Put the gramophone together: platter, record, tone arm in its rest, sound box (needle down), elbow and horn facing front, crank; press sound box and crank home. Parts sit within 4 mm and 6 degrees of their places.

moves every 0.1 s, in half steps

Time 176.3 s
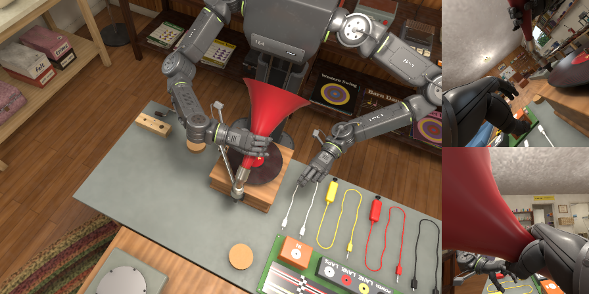C559 R538671362588544519543444429012t514523602i518554603m505541602r490543600l477571592e468676438 L575710347459579454552562559052t513493605i520428606m505429605r492466556l482467550e667651396

hold
R501506504i499485496l500499500
hold
hold
hold
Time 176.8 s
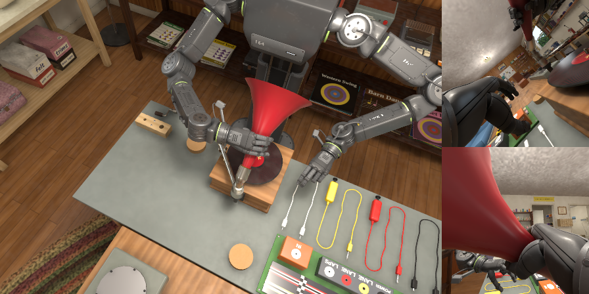C559 R539671362587546517543443430013t514523602i517555603m505541602r490543600l477570592e467677439 L575710347459579454552562559052t513493605i520428606m505429605r492466556l482467550e667651396

Rt500514496i500492498m499496498
Rt500499500i500499500m500499500
Ri500501500m500501500r500501500l500501500
Rt500499500i500502500m501502500r500502500l500502500
Ri500502500m501503500r500503500l500503500
